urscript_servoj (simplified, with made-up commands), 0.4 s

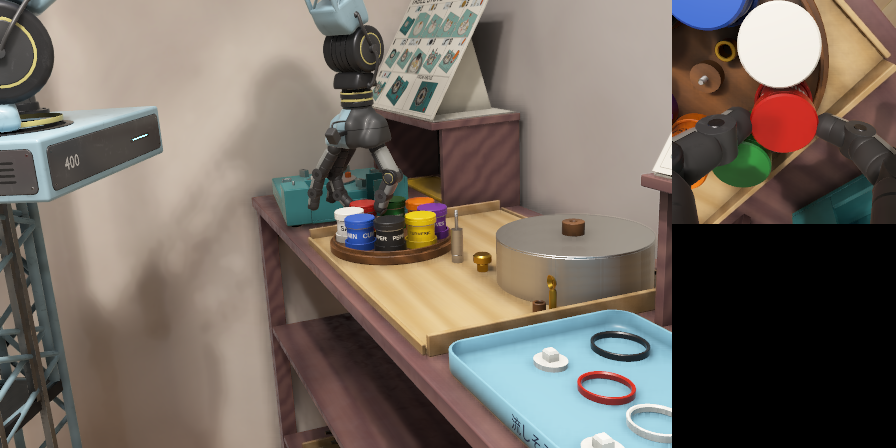R joints -35 40 10 116 -15 25 -100, 483 396 84, 0 0 -100, -91 41 0, 46, tips 0 -36 175, 30 95 176, 0 34 176, -30 95 176. Torso joints 562. Camera 700 -925 402, -20 95 -26, 98 18 -7
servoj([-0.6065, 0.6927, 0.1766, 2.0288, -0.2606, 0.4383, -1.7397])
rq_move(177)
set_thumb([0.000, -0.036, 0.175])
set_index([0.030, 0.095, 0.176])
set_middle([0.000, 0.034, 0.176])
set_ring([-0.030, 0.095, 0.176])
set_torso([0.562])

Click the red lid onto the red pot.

servoj([-0.6008, 0.6883, 0.1828, 2.0308, -0.2597, 0.4463, -1.7408])
rq_move(176)
set_thumb([0.000, -0.037, 0.175])
set_middle([0.000, 0.034, 0.177])
set_torso([0.561])
